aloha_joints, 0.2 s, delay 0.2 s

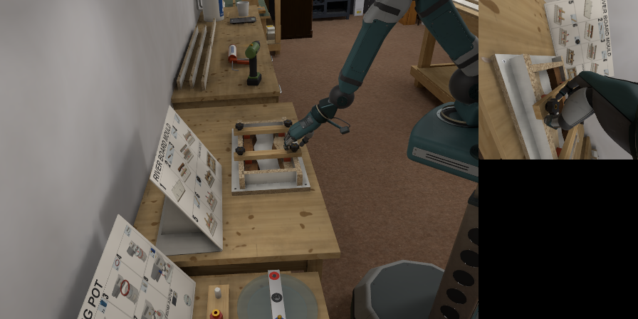R joints -34 29 131 -26 -41, 479 267 63, 43 -19 -88, 42 91 1, 27, tips 15 18 124, 15 76 125, 7 44 74. Torso joints 714. Base. Camera -182 1160 732, 61 -58 -54, -72 -69 -7
[-0.589, 0.513, 2.282, -0.446, -0.717, 0.28, 0.015, 0.018, 0.124, 0.015, 0.076, 0.125, 0.007, 0.044, 0.074, 0.714, 0.000, 0.000, 0.000]

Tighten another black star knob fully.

[-0.590, 0.513, 2.282, -0.446, -0.716, 0.21, 0.015, 0.022, 0.124, 0.015, 0.072, 0.125, 0.007, 0.044, 0.074, 0.714, 0.000, 0.000, 0.000]
